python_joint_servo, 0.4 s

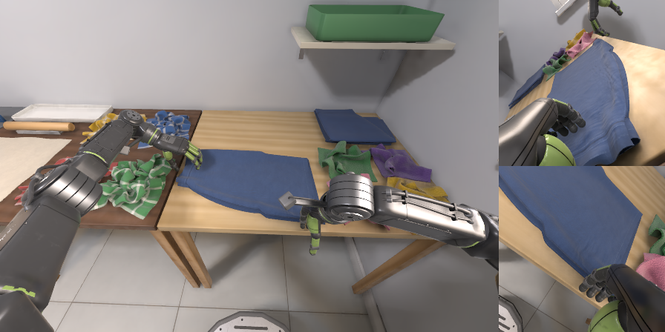R joints 61 48 -71 134 57 -98 79, 337 -143 820, -34 1 -94, 94 0 -34, 70, tips 15 4 124, 21 90 125, 4 89 125, -13 89 122, -28 92 108. L joints 71 29 -59 31 113 -90 -95, 587 244 811, -1 -22 -98, 2 98 -22, 68, tips 15 -4 124, 21 -87 126, 4 -87 125, -13 -89 122, -27 -88 110. Torso joints 336. Base. Head 2 45. Camera 104 3 1307, 71 3 -71, 4 -100 0
right.servo_j([1.063, 0.838, -1.234, 2.345, 0.989, -1.703, 1.381])
right.gripper.move(0.070)
right.move_thumb(0.015, 0.004, 0.124)
right.move_index(0.021, 0.090, 0.125)
right.move_middle(0.004, 0.089, 0.125)
right.move_ring(-0.013, 0.089, 0.122)
right.move_little(-0.028, 0.092, 0.108)
left.servo_j([1.233, 0.511, -1.028, 0.536, 1.972, -1.568, -1.662])
left.gripper.move(0.068)
left.move_thumb(0.015, -0.004, 0.124)
left.move_index(0.021, -0.087, 0.126)
left.move_middle(0.004, -0.087, 0.125)
left.move_ring(-0.013, -0.089, 0.122)
left.move_little(-0.027, -0.088, 0.110)
torso.move(0.336)
base.move(0.000, 0.000, 0.000)
head.move(0.036, 0.784)

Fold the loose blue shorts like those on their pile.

right.move_index(0.021, 0.089, 0.125)
left.servo_j([1.242, 0.520, -1.046, 0.582, 1.941, -1.555, -1.618])
left.gripper.move(0.070)
left.move_index(0.021, -0.089, 0.125)
left.move_middle(0.004, -0.090, 0.125)
left.move_ring(-0.012, -0.090, 0.121)
left.move_little(-0.027, -0.091, 0.109)
